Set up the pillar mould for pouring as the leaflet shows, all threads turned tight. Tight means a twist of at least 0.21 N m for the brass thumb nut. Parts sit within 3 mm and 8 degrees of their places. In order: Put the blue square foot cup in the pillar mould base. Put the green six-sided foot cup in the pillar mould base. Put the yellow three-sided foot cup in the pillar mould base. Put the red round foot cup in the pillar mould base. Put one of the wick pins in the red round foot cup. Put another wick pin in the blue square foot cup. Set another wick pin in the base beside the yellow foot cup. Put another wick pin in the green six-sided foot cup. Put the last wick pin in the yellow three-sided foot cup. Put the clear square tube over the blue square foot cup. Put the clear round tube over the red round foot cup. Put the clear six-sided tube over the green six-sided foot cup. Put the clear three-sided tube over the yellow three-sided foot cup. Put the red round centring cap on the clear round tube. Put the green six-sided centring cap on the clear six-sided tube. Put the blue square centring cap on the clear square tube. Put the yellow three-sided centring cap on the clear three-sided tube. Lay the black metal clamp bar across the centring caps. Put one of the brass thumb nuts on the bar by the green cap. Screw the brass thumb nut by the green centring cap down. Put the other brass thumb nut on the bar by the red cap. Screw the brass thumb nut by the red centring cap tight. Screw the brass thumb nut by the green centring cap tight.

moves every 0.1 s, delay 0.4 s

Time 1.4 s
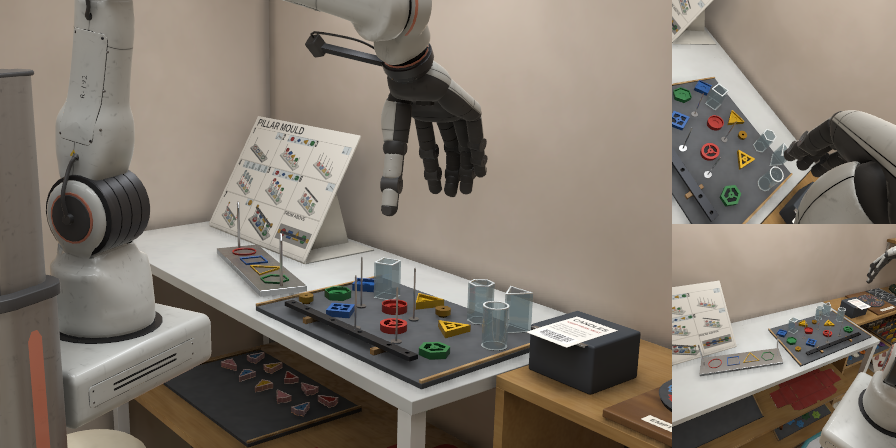C513 R529561562500600500551500586136t521485675i530648677m506649678r482650673l460647646e424484574

hold
B500505500
B499516500
R498499501 B497532500
B495545500
B495553500
B495555500
B496551500
B496544500
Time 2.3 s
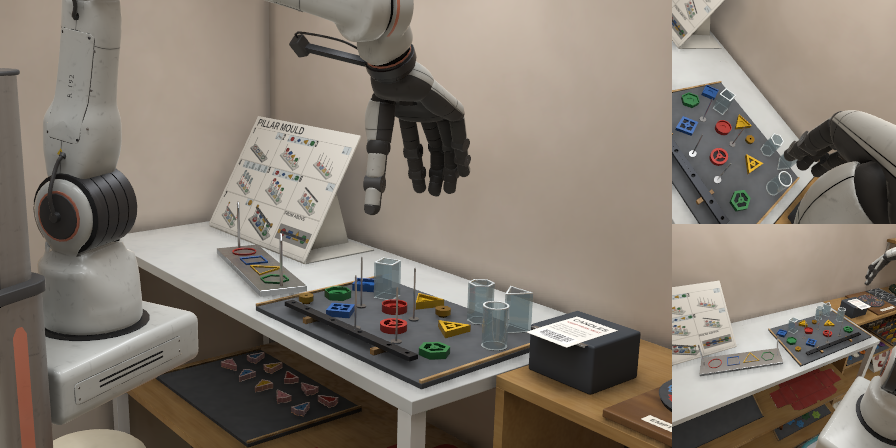C513 R520561566499600500551500586136t521485675i530648677m506649678r482650673l460647646e417484577

B497531500
B498515500
hold
hold
hold
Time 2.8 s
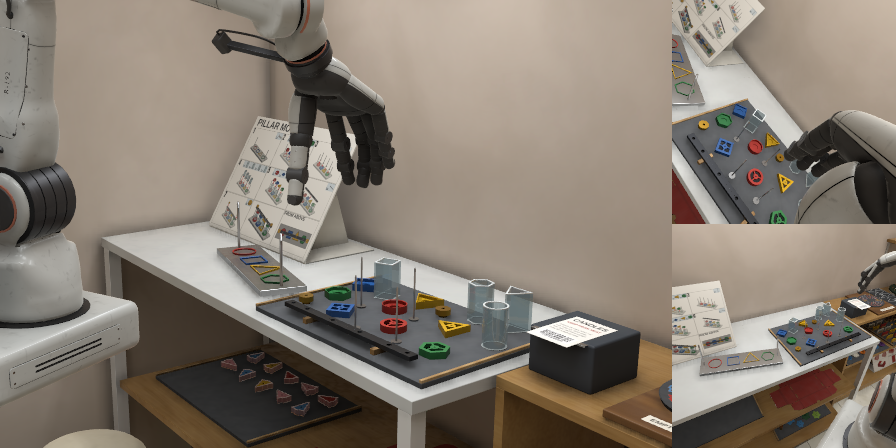C513 R495561578500600500551500586136t521485675i530648677m506649678r482650673l460647646e392484589

hold
R507494495500498500500
R517488488500495500500
R528483481500493500500
R534480477500492500500
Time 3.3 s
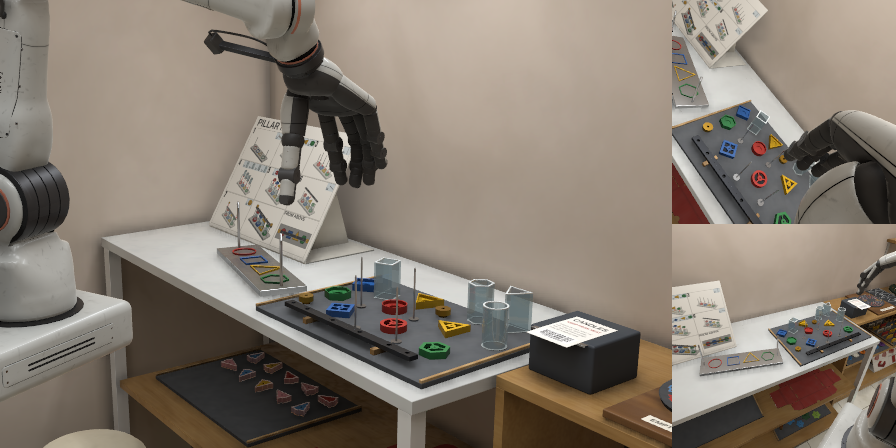C513 R494561579500600500551500586136t521485675i530648677m506649678r482650673l460647646e389484590

R535478475500491500500
R535478475499491500500
R532480478499492500500
R527483482500493500500
R523485484500494500500
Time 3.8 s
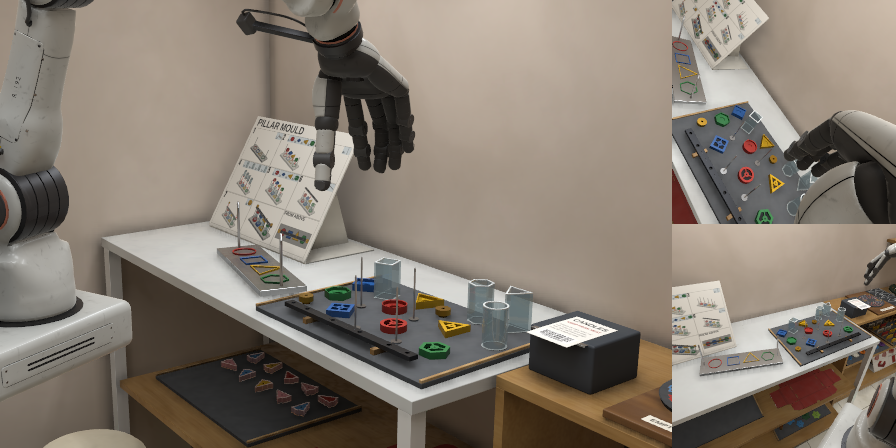C513 R506553570500600501541500591136t521484675i530648677m506649678r482650673l460647646e403488583

R518488487499495500500
R513491491499497499500
R507495496
hold
hold
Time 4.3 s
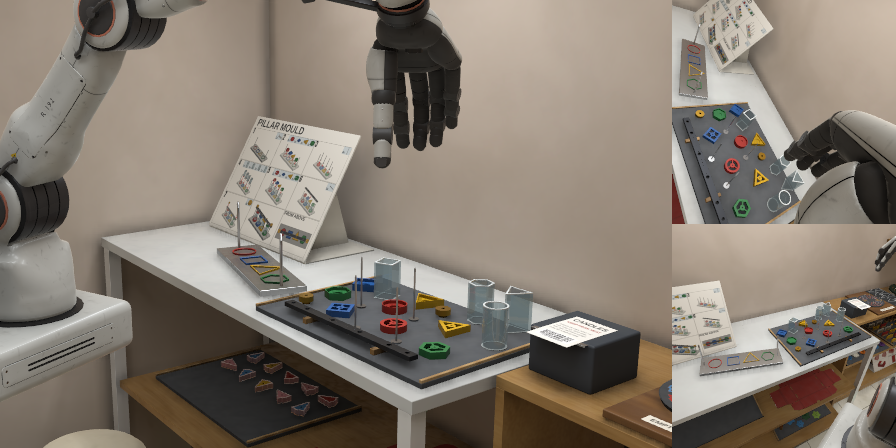C513 R521544559500600501529499596136t521484675i530648677m506649678r482650673l460647646e427501571

hold
R499499501500499500500
hold
R499499501
hold
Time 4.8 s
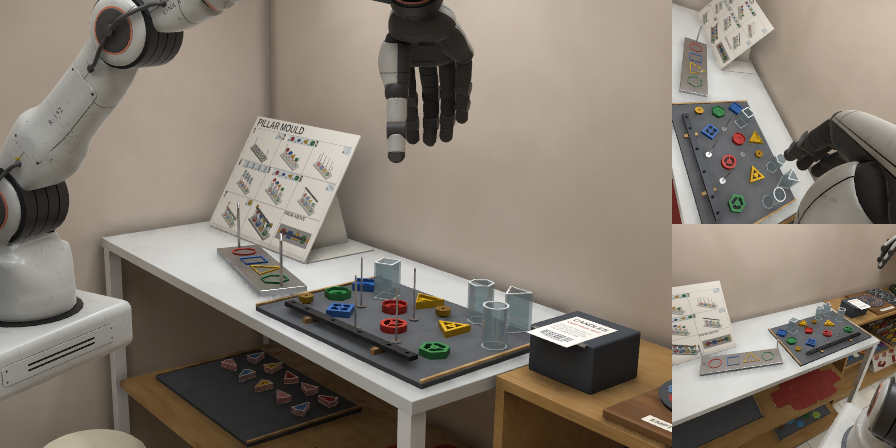C513 R525542557500600500526500597136t521484675i530648677m506649678r482650673l460647646e433507568

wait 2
R499504501e500505500
R499511501e500513500
R499518500e500519500
R499523500e499519500
R499525501e498519501
R499522501e499520501
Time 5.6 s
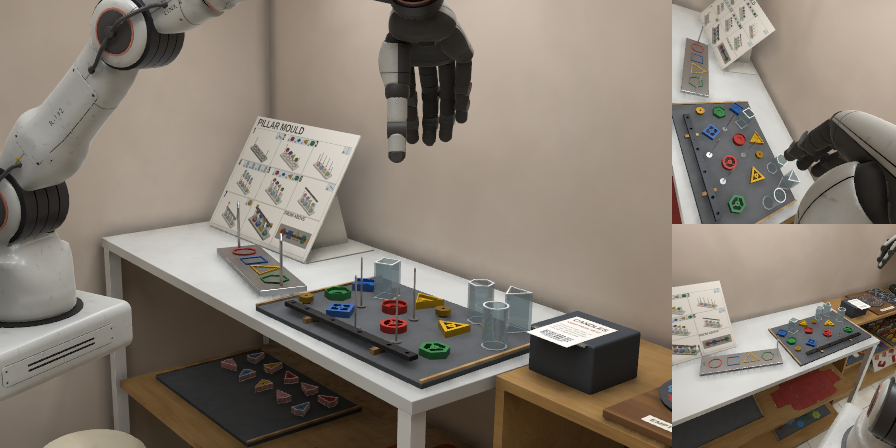C513 R525542557500600500525500597136t521484675i530648677m506649678r482650673l460647646e433508568

R499518501e500520500
R499518501e500520500
R499518501e500520500
R499518501e501521500
R499518500e501521500
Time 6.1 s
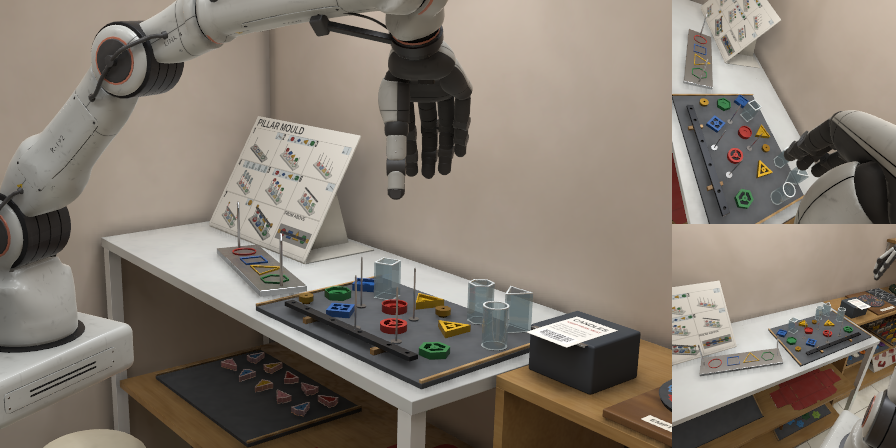C513 R525555557500600500525500597136t521484675i530648677m506649678r482650673l460647646e432518568

R499520500e500521500
R499518501e500520500
R499516501e501521500
R499511501e503521499
Re502513499
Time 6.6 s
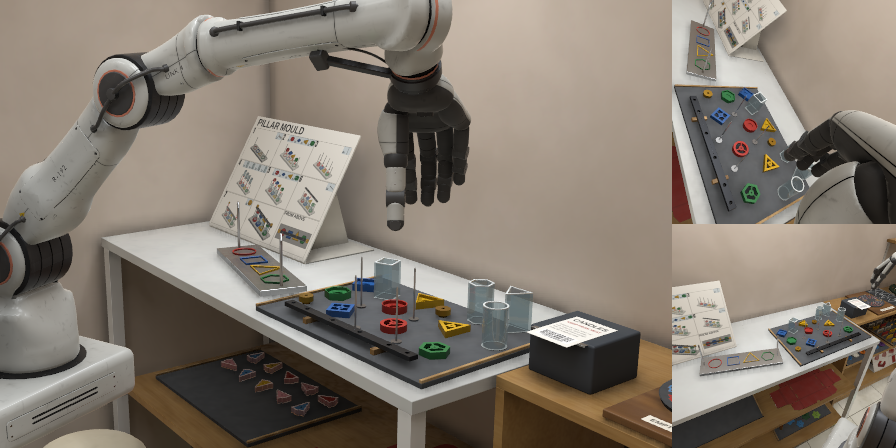C513 R525565557500600500525500597136t521484675i530648677m506649678r482650673l460647646e433529568

hold
hold
hold
hold
hold
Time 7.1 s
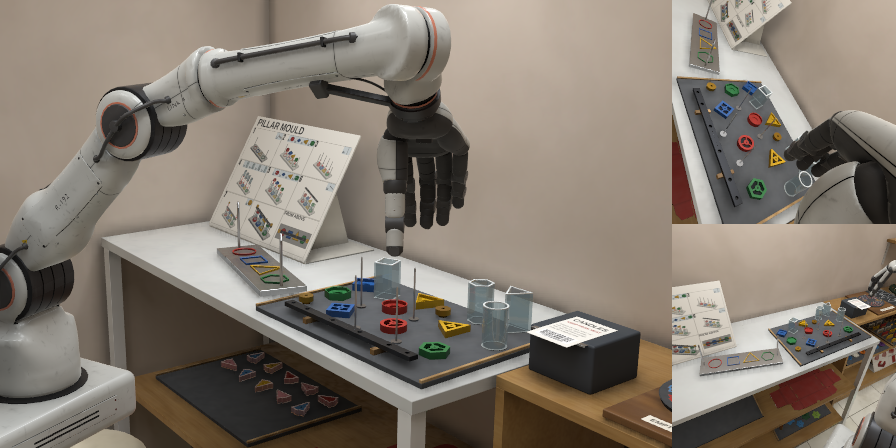C513 R525573557500600500525500597136t521484675i530648677m506649678r482650673l460647646e433539568

Ri498500500m500488500r500497501
Ri496500500m500457491r500465500l501486506
Ri493500499m501425462r501423476l505444506
Ri494500499m503430441r503417439l510413476
Rm506460441r504448424l508428440
Rm503488468l504466438
Rm500497490l501497463
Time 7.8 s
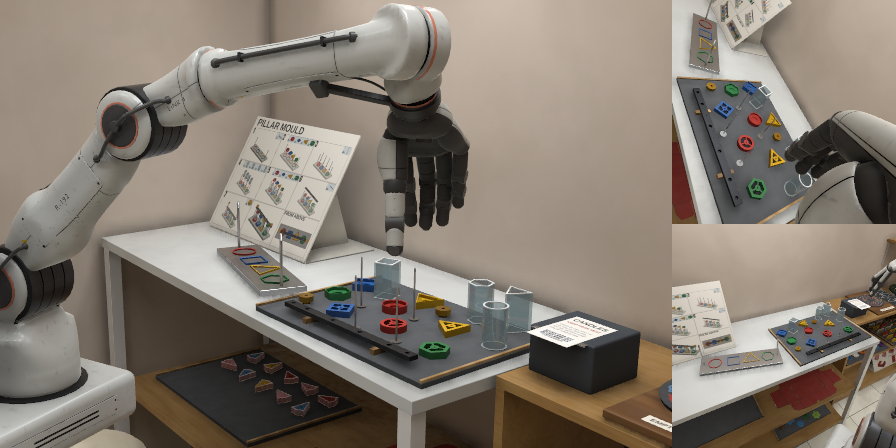C513 R525572557500600500525500597134t521485675i528648677m506632677r482640674l460644648e433538568

Rm500500495r500501496l501501491
Rr500500499l501500497
Rr500500499l501500497
Rl501500497
Rl500501498
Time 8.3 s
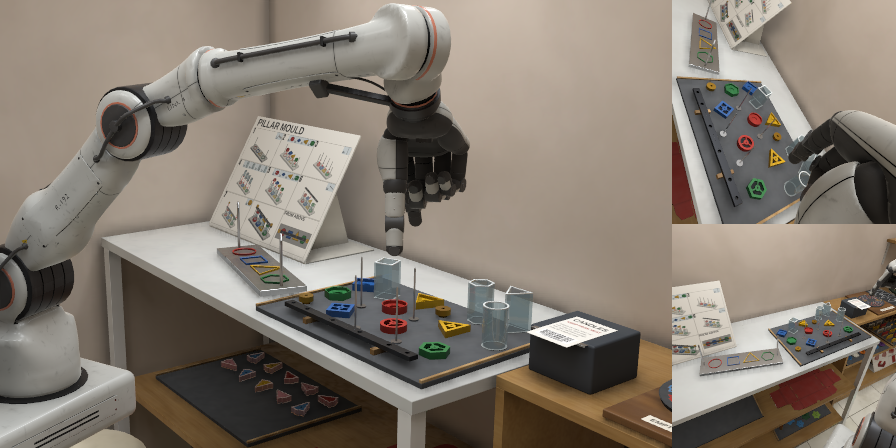C513 R525572557500600500525500597099t521484675i522648676m509562610r486557595l469554590e433538568

hold
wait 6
R498490506t500503501i499489502
R498481514t500509501i499484502
R497481530t500511501i500482501
R495487544t500511500i500487500
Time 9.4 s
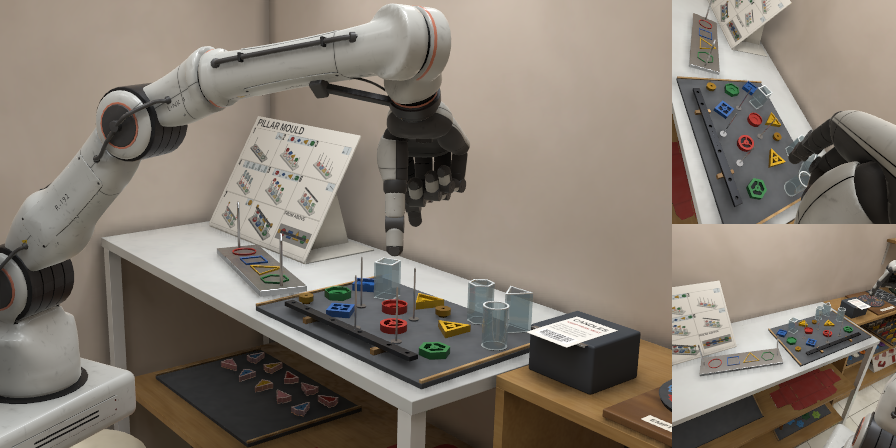C513 R525572557500600500525500597100t521484675i522648676m509562606r486557594l469555585e433538568

R494491553t500512500i500488500
R494495553t500513500i500486500
R495498553t500513500i500487500
R495499553t500512500i500494500
R494499555t500512500i500495500
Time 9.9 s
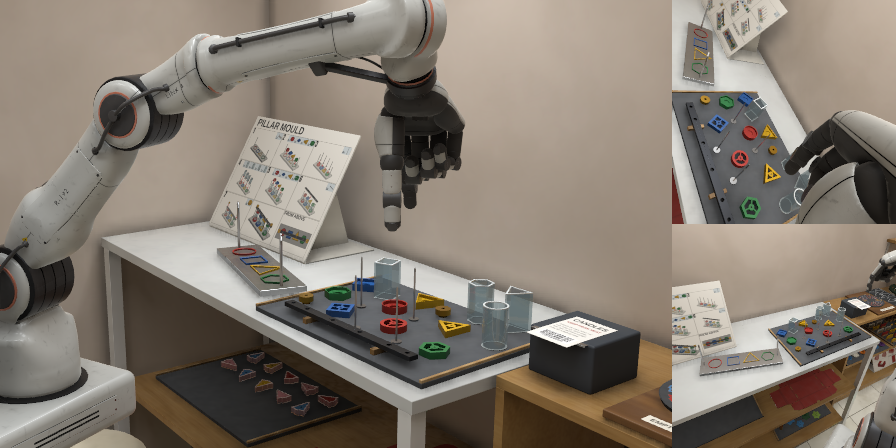C513 R524566569500600500525500597078t522496677i522628678m509562606r486557594l469555585e430534574

R494499554t500511500
R494499552t500501500i500495500m500500499r500500499l501500499
R494499554t500499500i500499500m499500500r499500500l501500500
R494499553t500499500r500500501
R494499554t500506500i500497500m500500499r500500499l500500499
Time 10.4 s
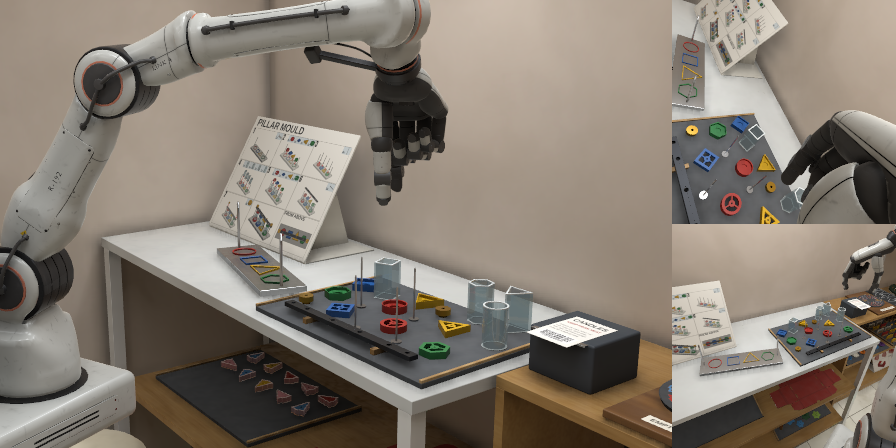C513 R521565598500600499525501597051t522515677i521613678m509562606r486557594l469555585e420525586

R495500553t500503500i500501500m501500500r501500500l501500500
R495499553501499499500t500503500i500499500l500500499
R494500553i500502500m500500501r500500501l500500501
R494503551
R495510548
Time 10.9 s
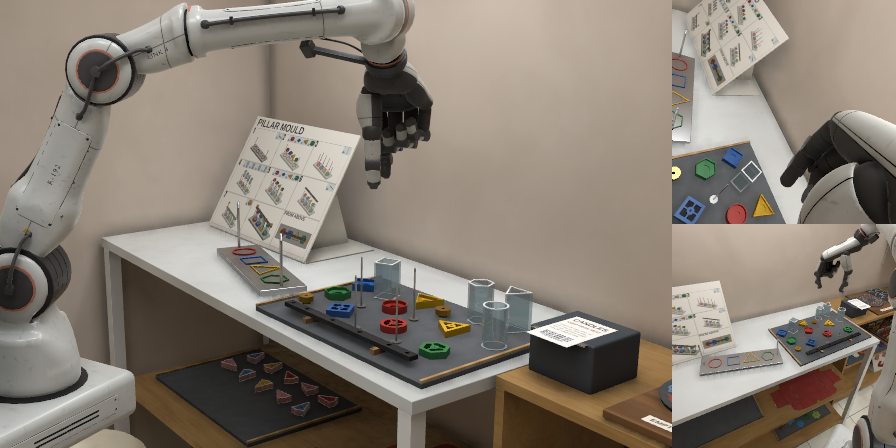C513 R518565627499600499525501597045t522519677i521609678m508562605r486557594l470555585e415522595

R496518544
R496527535
R496533528
R497535520
R498537515
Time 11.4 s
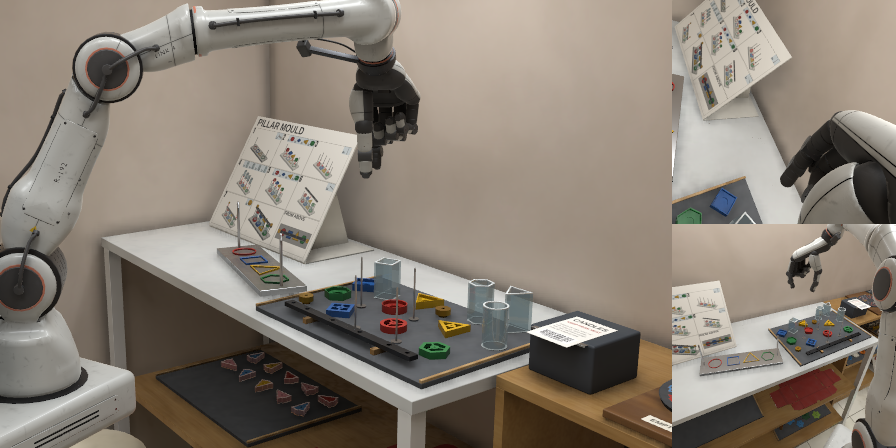C513 R516567655499600499524501597043t522522677i521610678m509562606r486557594l470555585e414522602

R499539511
R499537508
R499537505
R499537503
R499535501
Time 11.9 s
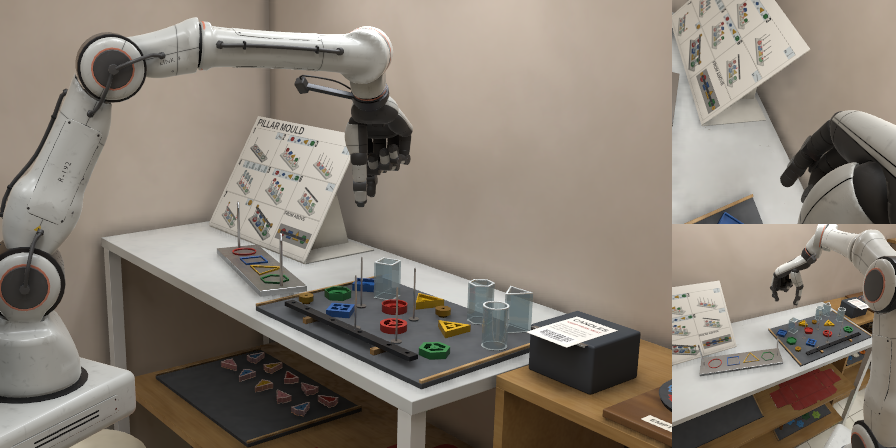C513 R515585670500600499524501597043t522522677i521610678m509562606r486557594l470555585e414522606

R499533501
R499528500
R499521499500500500500
R499510499
hold
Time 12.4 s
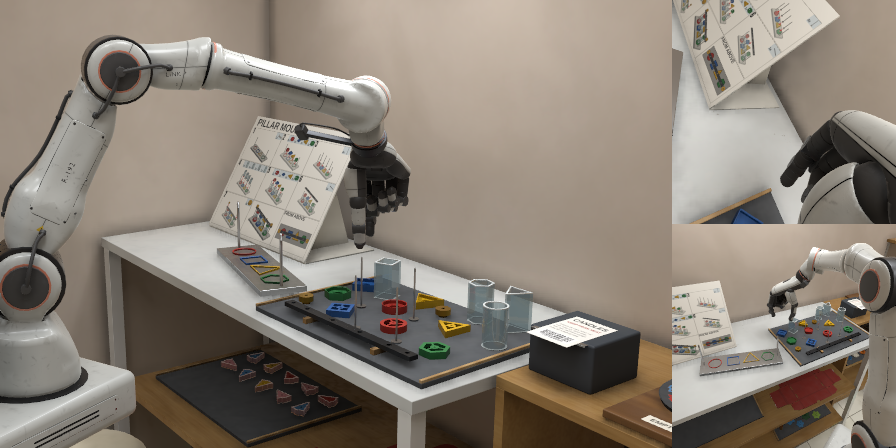C513 R515605673500600500524501597043t522522677i521610678m509562606r486557594l470555585e416524608

hold
hold
hold
hold
R499499499
